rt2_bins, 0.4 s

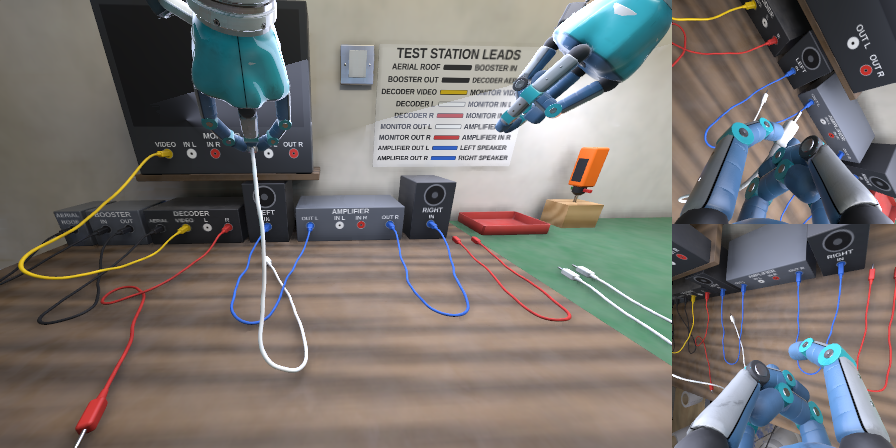R 493 -228 1084, 48 45 -76, -55 -52 -66, 0, tips 0 17 96, 15 0 123, 0 -16 68, -15 0 123. L 463 104 1060, 67 23 -71, 67 24 71, 0, tips 0 -18 96, 10 0 122, 0 16 68, -10 0 122. Base. Head 0 20. Camera 170 0 1061, 94 0 -35, 0 -100 0

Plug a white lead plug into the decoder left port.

0 128 128 128 128 128 128 255 128 128 128 128 128 128 128 128 128 128 128 128 131 120 199 131 122 112 255 128 128 128 128 128 128 128 128 128 128 128 128 128 128 128 128 128
